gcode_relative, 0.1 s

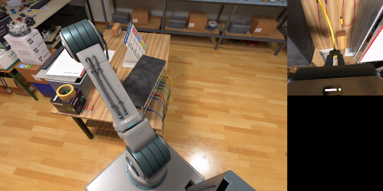R 698 -220 993, 31 -40 -86, 81 58 1, 12. Base. Head -44 52. Camera -22 97 1616, 44 -43 -79, -70 -72 0

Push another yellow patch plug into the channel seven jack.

G91 G1 X2.0 Y-0.3 Z11.1 A-0.5 B-0.5 C1.0 S0.0
